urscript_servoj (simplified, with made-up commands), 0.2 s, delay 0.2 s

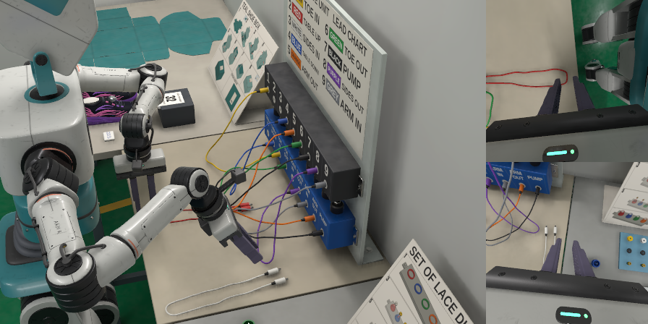R joints 128 88 -120 128 -104 73 -138, 450 -378 1022, 50 -1 -87, -2 -100 0, 26. L joints 75 12 -87 124 77 -98 20, 259 -1 904, 0 0 -100, -100 1 0, 29. Torso joints 381. Base. Camera 144 -1413 2047, 22 78 -58, 96 -28 -2
right: servoj([2.2294, 1.5380, -2.0898, 2.2254, -1.8141, 1.2701, -2.4004])
right: rq_move(203)
left: servoj([1.3037, 0.2051, -1.5209, 2.1639, 1.3481, -1.7085, 0.3514])
left: rq_move(198)
set_torso([0.381])
set_base([0.000, 0.000, 0.0000])

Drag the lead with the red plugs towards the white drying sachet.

left: servoj([1.2419, 0.2273, -1.6044, 2.1440, 1.2413, -1.6506, 0.3247])
set_base([0.000, 0.000, 0.0001])
